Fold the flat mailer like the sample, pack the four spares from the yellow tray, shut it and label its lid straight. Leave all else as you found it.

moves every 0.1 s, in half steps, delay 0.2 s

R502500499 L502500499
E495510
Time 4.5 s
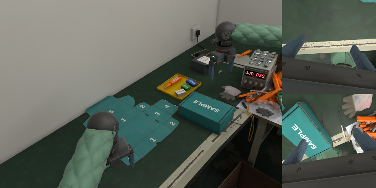C536 R584652488500600500588500547110e703613451 L464662363500600500588500547110e446626239

E482535
E466567
E454592
E450599
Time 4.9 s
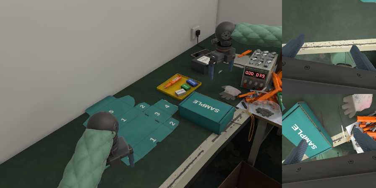C536 R584652488500600500588500547110e703613451 L464662363500600500588500547110e446626239

E458584
E474552
hold
hold
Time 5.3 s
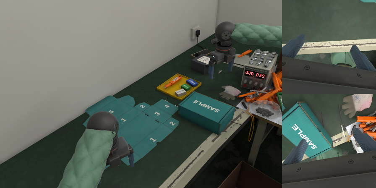C536 R584652488500600500588500547110e703613451 L464662363500600500588500547110e446626239

hold
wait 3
L503498499
R503492499e497494501 L503490499e498492506
R503480499e497482501 L503478499e498478506
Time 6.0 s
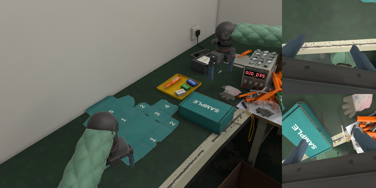C536 R584652488500600500588500547110e703613451 L464662363500600500588500547110e446626239

R504466498e497468501 L503466499e498464506
R504456498e494460501 L503456499e498458506
R503446499e494454501 L503446499e498454506
R503444499e493454500 L503444499e500452507
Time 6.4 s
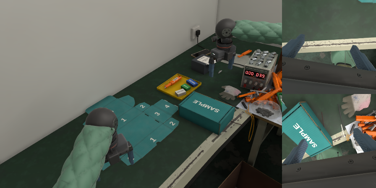C536 R584647488500600500588500547110e703606451 L464656363500600500588500547110e446619239

R503460499e494464501 L503458499e498462506
R503464499e494466501 L503462499e498464506
R501460498e494462501 L503460499e499460504
R501460498e494462501 L503460499e499460504
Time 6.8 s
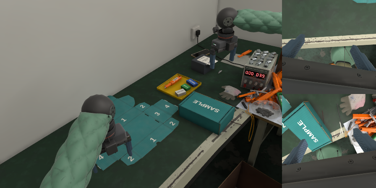C536 R584637488500600500588500547110e703599450 L464647363500600500588500547110e446612240

R503462499e494464501 L501460498e499460504
R503462499e494464501 L501460498e498462506
R503460499e494464501 L503460499e498462506
R503460499e494462501 L503460499e498458506
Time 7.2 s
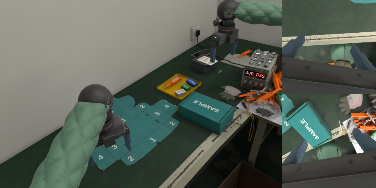C536 R584628488500600500588500547110e703590450 L464638363500600500588500547110e446603240

R504462498e496462502 L504462498e499458504
R504472498e496466502 L504472498e499460504
R503482499e496478502 L503482499e501474506
R503496499
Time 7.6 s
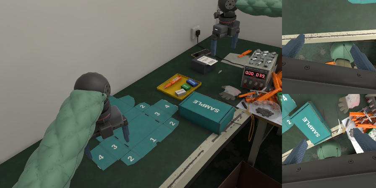C536 R584620488500600500588500547110e703581450 L464629363500600500588500547110e446594239

hold
hold
hold
hold
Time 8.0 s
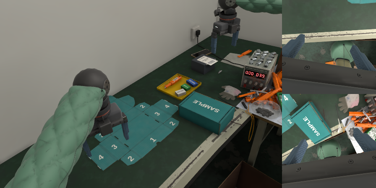C536 R584618488500600500588500547110e703578451 L464627363500600500588500547110e446591239

R501514462500470500460 L538504540497500498460
R499528425500440500460 L573508582493498496460
R502536417500430500460e516520501 L587510601492498497460e494482633
R500534413499426502500e512516501 L588510599492498497462e500482637
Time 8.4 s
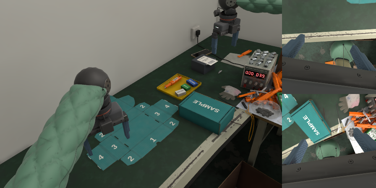C536 R584619482501600500580499560110e705580451 L470628369502600498588499547109e445590251

R499532411499428502460e509518501 L586508595493498496500e507486634
R498532412500430500460e503522502 L584510594493498496500e514490634
R500532413500430500460e501522503 L583510596493500496500e521492634
R500534413500430500460e498522503 L584510597493500496500e528496634
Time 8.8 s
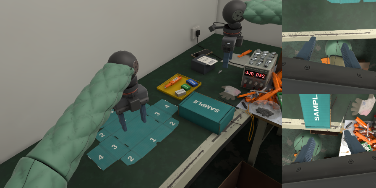C536 R583626466500600500542500591068e708583451 L485630388504600493587500549061e446587272

R500534413500430500471e493520503 L586510595493498496500e535498631
R498534412497428501500e491522503 L586510595493498496500e542500629
R498534412497428501500e488522504 L584510597493498496500e549500629
R498530420500434500500 L583508596493498496500e556500626
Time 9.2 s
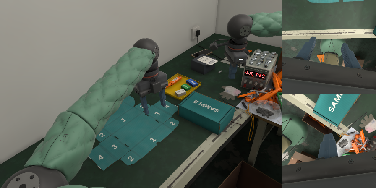C536 R583635445500600501483499599000e708588451 L506632412508599486587500550061e454585307

R500518450500460500500 L584510594493498496500e560506619
R501506481 L584510594493498496500e567508616
L586510598493498496500e576510617
L581510595493498496500e580512611
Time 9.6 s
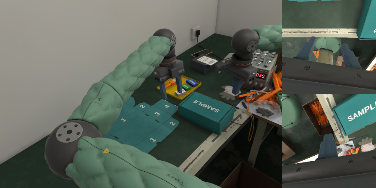C536 R582640432500600501448499585000e706590452 L521634431511598481586500551061e463585327

R501500498500500500500 L583510596493498496500e590510610
L583510596495498497500
L584510594495500497500
L575508586493500496500
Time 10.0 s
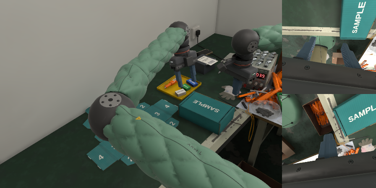C536 R582640431500600500447500585000e706590452 L540636452515596475585500552061e480587351

L547506553
L513502516
hold
L496498495
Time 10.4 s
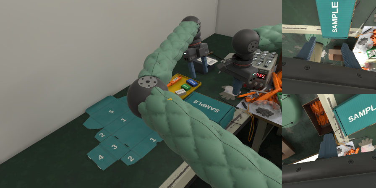C536 R583640432500600500447500585000e706590452 L555639470518594470585501552061e499590369

Le505494503
hold
B501501501
B504506505
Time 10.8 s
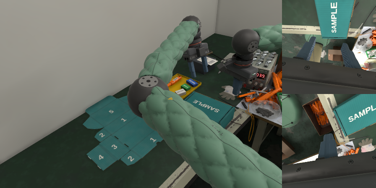C536 R583640432500600500447500585000e706590452 L555638470518594471585500552061e499589369

B508512510
B513517514
B517522519
B520527523
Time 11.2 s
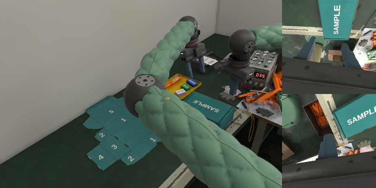C536 R575640431500600500446500584000e695590454 L547638469518594471584500554061e490589365

B521530524
B523533526
B524534528
B524534529
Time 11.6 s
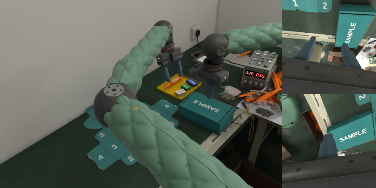C536 R549640428500600500440500580000e666590459 L518638464520594473580500560061e468588356

B523533528
B522530525
B520527523
B516522519
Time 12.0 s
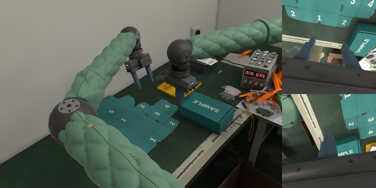C536 R522640422500600500434500575000e641590462 L489639456522594474575500566061e450589346

R501500499 B512516514
B508511509
B504505505
hold
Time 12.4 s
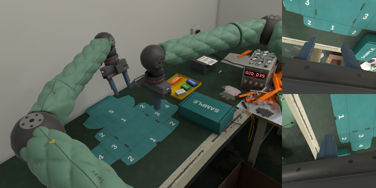C536 R501640416500600500430500571000e616590464 L465638448524594476571500570061e433588336

hold
hold
hold
E498500
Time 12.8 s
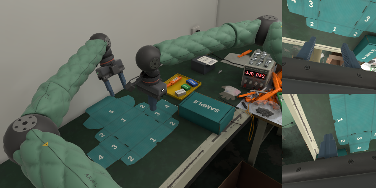C536 R499640416500600500429500571000e615590464 L464638447524594476571500570061e432588335

E484492
E460478
E438466
E434463
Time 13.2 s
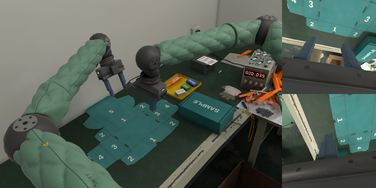C536 R499640416500600500429500571000e615590464 L463638447524594476571500570061e432588335

E452473
hold
hold
hold
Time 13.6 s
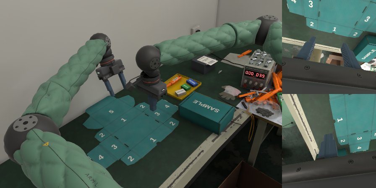C536 R499640416500600500429500571000e615590464 L463638447524594476571500570061e432588336

hold
hold
hold
R501538498 L499536497
R498574499 L499574497
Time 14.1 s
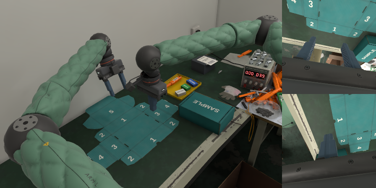C536 R499640416500600500429500571000e615590464 L463638447524594476571500570061e432588336

R497590501 L498592499e504548509
R498586499e494538499 L498588499e503544506
R501586498 L500584500e506546510
R499584497e498522499 L501584498e507548508
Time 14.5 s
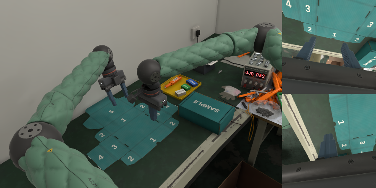C536 R499656416500600500429500571000e615597464 L463654447524594476571500570061e432595336

R501594498e496550500 L499592497e510552510
R497584501 L497588498
R499588497 L498588499
R499588497 L498588499
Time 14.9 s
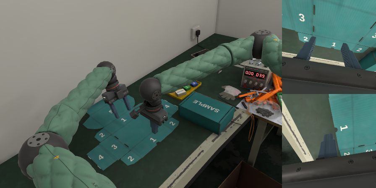C536 R499676417500600500429500571000e614608464 L463675448524594475571500570061e433607337

R500588500 L498588499e516548512
R500580500 L498582499500498500500e518544513
R501548498 L501560498e516536509
R501516498 L501536498e512524507
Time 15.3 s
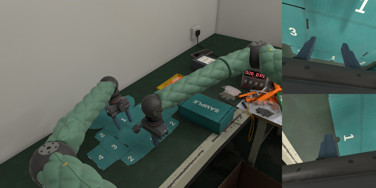C536 R499695417500600500429500571000e613618463 L463694448524594475571500571061e435617338

L499522497e509514505
L499520497
L501514498
R498502499
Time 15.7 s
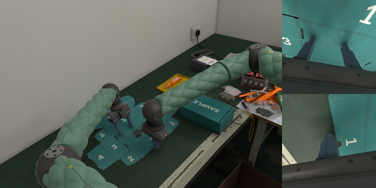C536 R499697417500600500429500571000e613619463 L463699448524594476570500571061e436620339

hold
hold
hold
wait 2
R499500497
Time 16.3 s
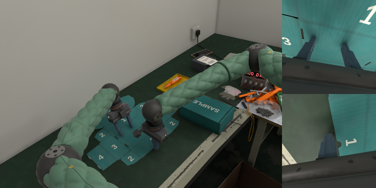C536 R498697417500600500429500571000e613619463 L463699448525594475570500571061e437620339

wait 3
R498514499
R496526500
R493520505
R489506507
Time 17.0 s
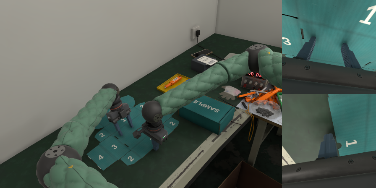C536 R498699417500600500429500571000e613620463 L463699448525594475570500571061e437620339

R492502507
R496500502 L501514498
R496488502e493488501
R494476503
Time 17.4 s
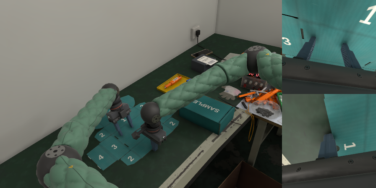C536 R497701418500600500429500571000e612621462 L463699448525594475570500571061e437620339

R488462509
R485456514
R479452520
R480460519
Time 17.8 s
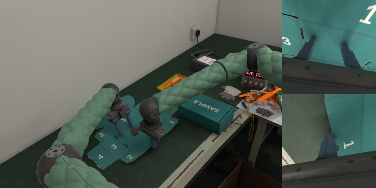C536 R496694419501600499429501571000e611617463 L462699448524594476570500571061e437620339

R502480497
R525504473 L501514494500500500500
R527544472e510520499
R515572486502500501500e500534496
